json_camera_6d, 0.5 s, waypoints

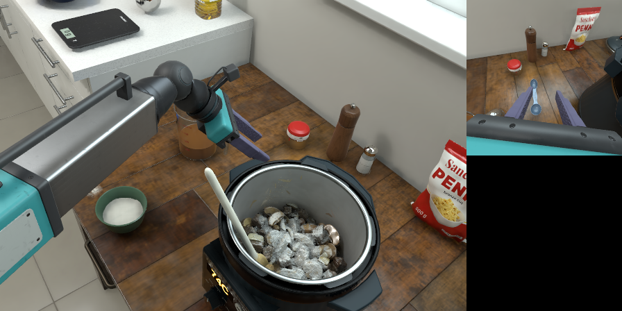R 57 -19 896, 62 43 65, 19 72 -66, 60. Camera 767, 6 -70 -71
{"arm": {"position": [0.057, -0.019, 0.896], "rotation": [0.758, -0.539, -0.366, 0.193, 0.722, -0.665], "gripper": 0.060}}

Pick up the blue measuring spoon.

{"arm": {"position": [0.048, 0.028, 0.974], "rotation": [0.607, -0.738, -0.295, 0.490, 0.639, -0.593], "gripper": 0.060}}
